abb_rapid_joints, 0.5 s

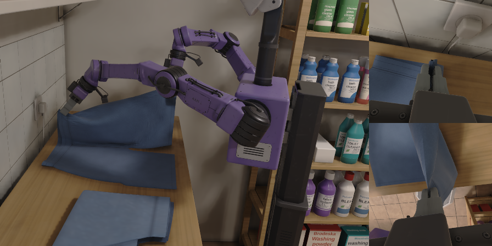R joints 134 46 77 117 -27 -96 81, 404 -90 1130, 12 22 -97, 29 -94 -17, 2. L joints 113 -17 13 31 -18 -62 67, 771 75 1034, 59 18 -79, 29 -96 0, 8. Torso joints 726. Base. Camera 53 1261 1492, 19 -92 -34, -97 -23 8
T_ROB_R: MoveAbsJ [133.9,46.2,77.0,116.7,-27.4,-96.2,81.2], vmax, fine, tool0;
T_ROB_R: g_MoveTo 2.4;
T_ROB_L: MoveAbsJ [112.9,-16.8,12.9,31.1,-17.5,-62.1,66.9], vmax, fine, tool0;
T_ROB_L: g_MoveTo 8.2;
Set_torso [725.8];
Set_base [0.0,0.0,0.0];

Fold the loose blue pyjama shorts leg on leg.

T_ROB_R: MoveAbsJ [127.2,43.7,85.4,115.4,-28.1,-101.0,87.8], vmax, fine, tool0;
T_ROB_R: g_MoveTo 0.0;
T_ROB_L: MoveAbsJ [116.6,-15.1,13.0,37.9,-18.2,-57.7,66.4], vmax, fine, tool0;
T_ROB_L: g_MoveTo 6.0;
